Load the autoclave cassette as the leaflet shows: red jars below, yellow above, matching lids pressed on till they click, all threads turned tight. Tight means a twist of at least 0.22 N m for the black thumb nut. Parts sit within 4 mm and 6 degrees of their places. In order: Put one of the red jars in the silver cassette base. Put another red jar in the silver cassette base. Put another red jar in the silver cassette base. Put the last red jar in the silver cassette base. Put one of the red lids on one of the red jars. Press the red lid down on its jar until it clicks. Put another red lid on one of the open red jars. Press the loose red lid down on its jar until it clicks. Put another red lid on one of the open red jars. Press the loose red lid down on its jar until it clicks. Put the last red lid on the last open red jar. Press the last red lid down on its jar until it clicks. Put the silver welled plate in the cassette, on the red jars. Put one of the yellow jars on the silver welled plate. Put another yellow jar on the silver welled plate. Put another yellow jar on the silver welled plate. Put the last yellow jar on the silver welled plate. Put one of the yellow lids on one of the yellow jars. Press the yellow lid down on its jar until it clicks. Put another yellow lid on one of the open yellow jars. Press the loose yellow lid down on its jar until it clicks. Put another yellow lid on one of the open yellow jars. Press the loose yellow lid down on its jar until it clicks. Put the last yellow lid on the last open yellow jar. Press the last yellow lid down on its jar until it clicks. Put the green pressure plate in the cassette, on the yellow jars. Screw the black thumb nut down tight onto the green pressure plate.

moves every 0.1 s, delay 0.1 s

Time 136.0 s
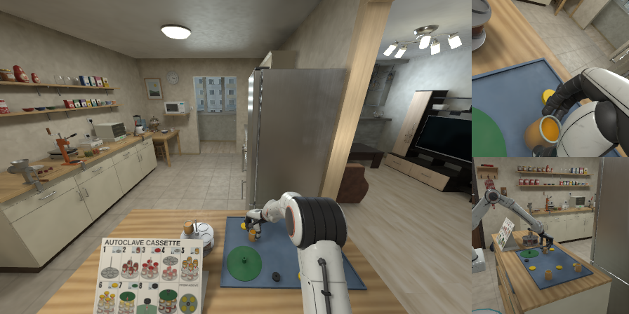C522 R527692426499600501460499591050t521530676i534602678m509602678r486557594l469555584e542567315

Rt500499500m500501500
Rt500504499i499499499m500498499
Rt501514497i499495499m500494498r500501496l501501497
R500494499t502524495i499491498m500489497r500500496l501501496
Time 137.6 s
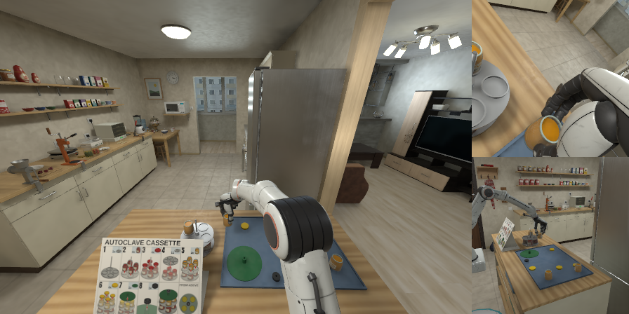C522 R486665428500600500460500592045t521533676i534599678m509600678r486559580l469560573e528561307

R446498502
R447498501
R450498501
R459501501
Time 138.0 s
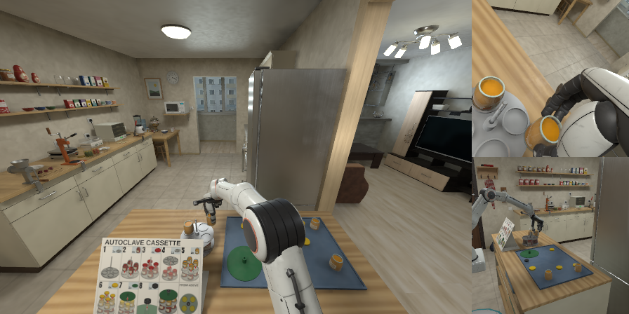C522 R463664430500600500460500592045t521533676i534599678m509600678r485560579l469559572e519566311

R474505501
R489505500
hold
hold
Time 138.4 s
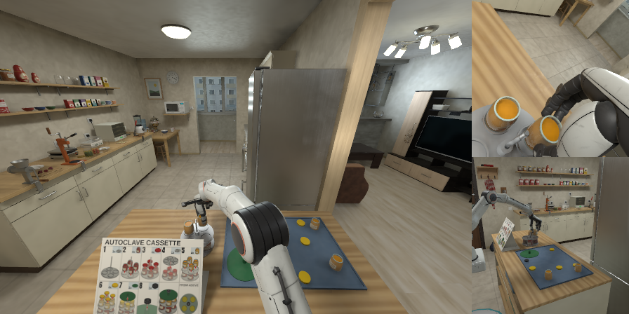C522 R452667430500600500460500592045t521533676i534599678m509600678r485560579l469559572e513570313

hold
hold
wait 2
R502498499
hold
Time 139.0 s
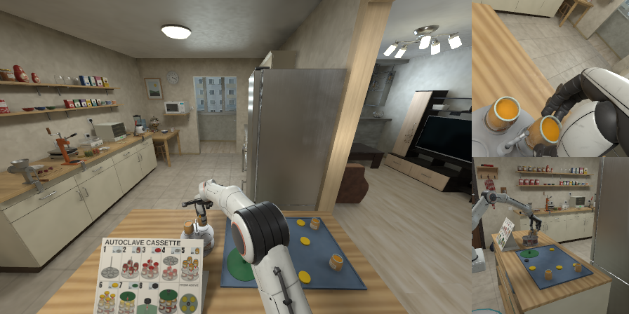C522 R453667430499600500460499592045t521533676i534599678m509600678r485560579l469559572e513570313

hold
hold
R501501499
R502505499
R502510499
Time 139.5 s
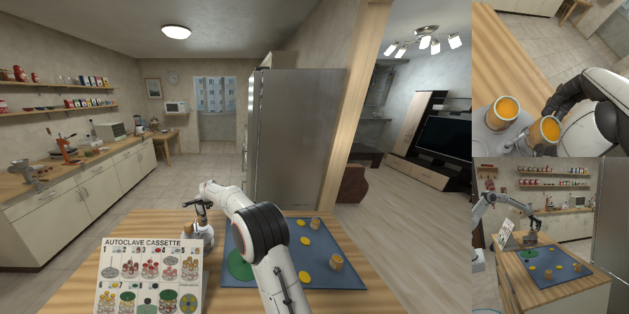C522 R453667430499600500460499592045t521533676i534599678m509600678r485560579l469559572e513570313

R502511499
R501510499
R501508499t501518496i499491498m500491497
R501505498t500506499i500497499m500497499
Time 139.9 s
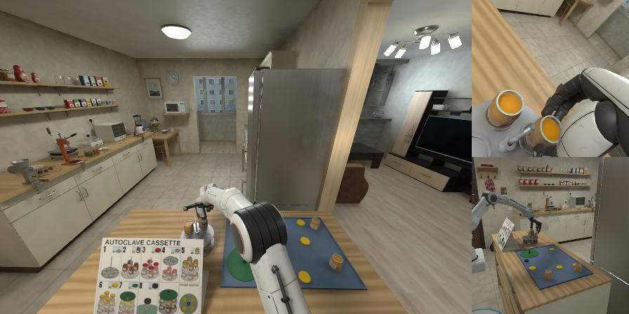C522 R453673431499600500460500592045t521533676i534599678m509600678r485560579l469559572e513571315

Rt500499500i500501500m500501500
R501499499t500499500i500501500m500501500
Rt500499500i500502500m500502500
Rt500498500i500502500m500502500
Rt500496500i500505500m500505500r500499502l500499502
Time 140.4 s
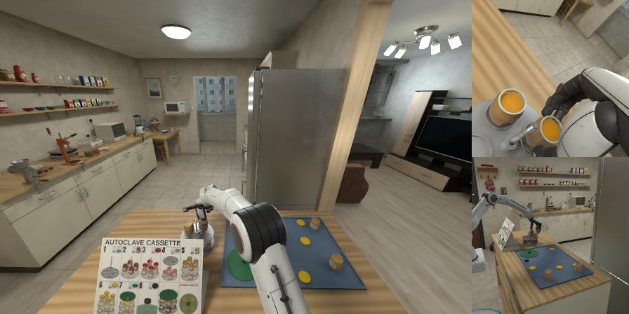C522 R453674431499600500460499592050t521530676i534601678m509602678r485560579l469559572e513572315

Rm500504500r501496504
Rr500498508l501497507
R501493499r500499506l501499504
R501485499r500500504l501498507
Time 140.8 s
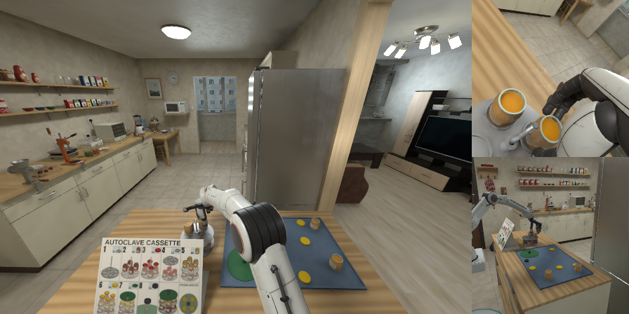C522 R453674431499600500460499592058t521527676i534606678m509607678r486557584l469557576e513572315

R504471498r500500503l501499506
R507459497r500500503l501498504
R519456495r500500503l501500502
R533464491r500500503
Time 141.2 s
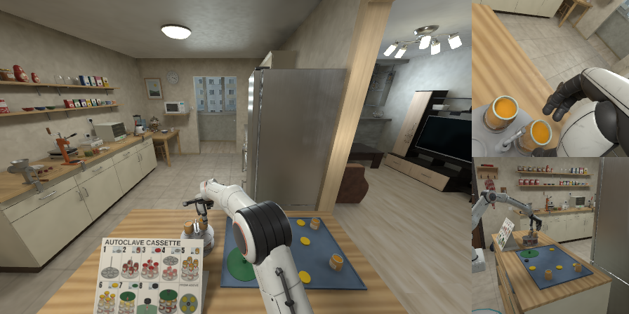C522 R454663430499600501460499592059t521526676i534606678m509607678r486557590l470555583e515568312

R545477488r500500503
R550488486
R552497486
R552503486499501499500
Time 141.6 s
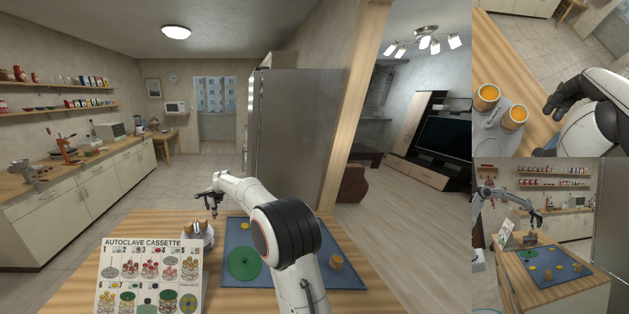C522 R471652426499600501460498592059t521526676i534606678m509607678r486557593l470555584e523559303

R553506486
R553508486
R553508486
R553508486
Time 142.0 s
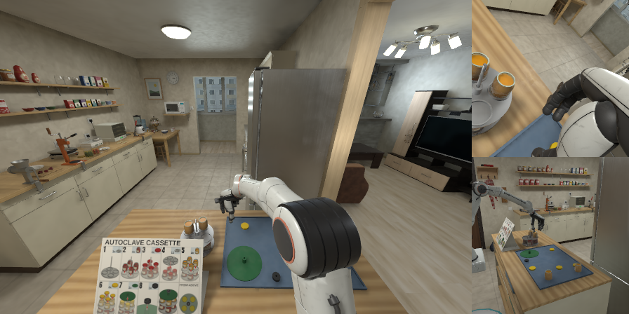C522 R493654420499600501460499592059t521526676i534606678m509607678r486557594l470555584e531554296

R551507486
R551508486
R552508486
R551507486500501500500
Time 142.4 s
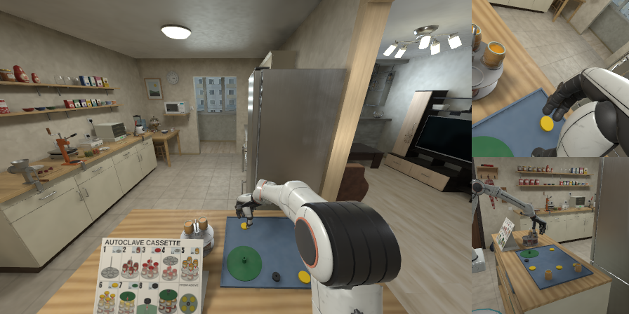C522 R515658414499600501460499592059t521526676i534606678m509607678r486557594l470555584e538552291

R551507486
R551508486
R551508486499500499500
R551507486
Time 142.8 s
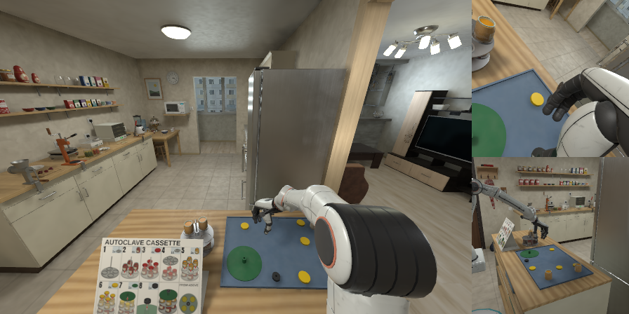C522 R538661409498600502461498592059t521526676i534606678m509607678r486557594l470555584e544550289

R551507486
R551508486499501499500
R551508486
R551508486
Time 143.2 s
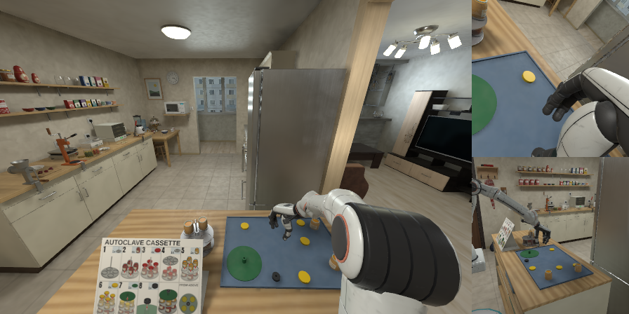C522 R560665403499600502462498592059t521526676i534606678m509607678r486557594l470555584e550551288

R551508486
R551508486
R550508486
R550507486
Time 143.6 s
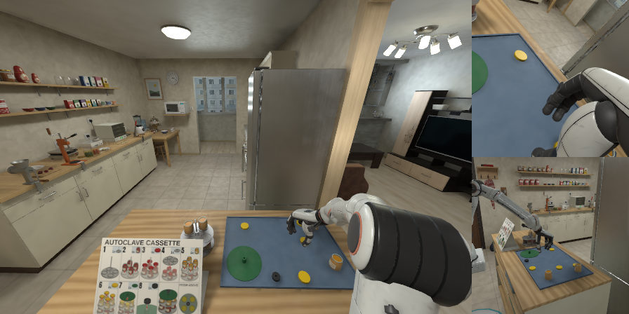C522 R582669397499600501462498592059t521526676i534606678m509607678r486557594l470555584e557553290

R550507487500501499500
R550507487
R550507486
R550508486
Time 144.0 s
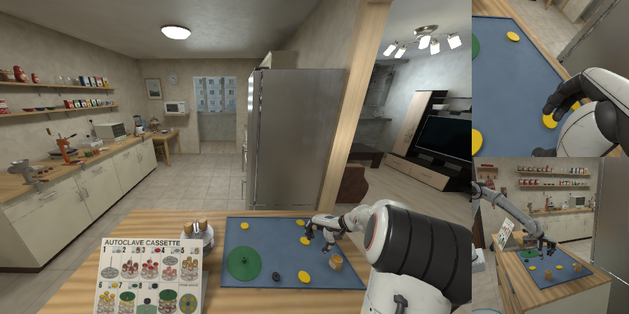C522 R604672391499600502462498593059t521526676i534606678m509607678r486557594l470555584e567557292

R545510488
R538512489
R524515493
R509516497
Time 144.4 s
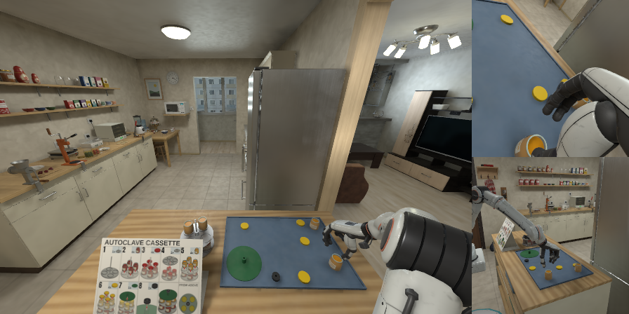C522 R624677386499600502462498593059t521526676i534606678m509607678r486557594l470555584e577563294

R500511499
R498504499
hold
hold
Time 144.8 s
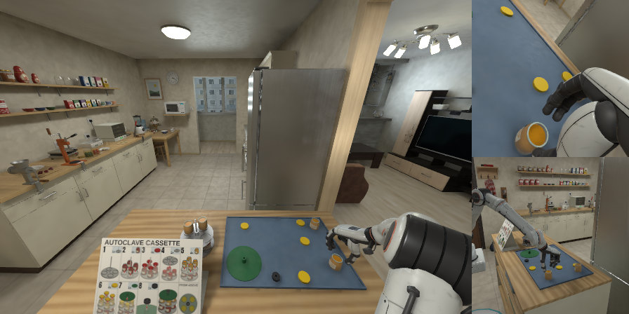C522 R627682385500600501463499593059t521526676i534606678m509607678r486557594l470555584e580565296

hold
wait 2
R497499499
hold
hold
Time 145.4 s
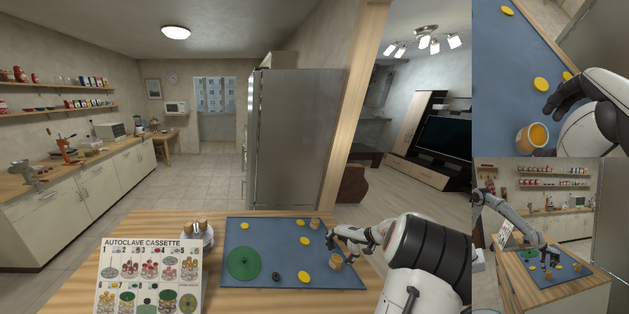C522 R626682385500600501463499593059t521526676i534606678m509607678r486557594l470555584e580565296

hold
R499504499
R499510499
R500516499
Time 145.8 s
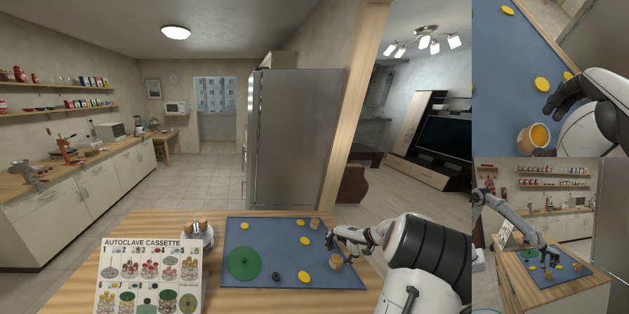C522 R626683385500600501463499593059t521526676i534606678m509607678r486557594l470555584e580565296

R500519499
R499517499
R499512499500500499500t500503500i500498500m500498500
R499507499t500505500i500495500m500495500
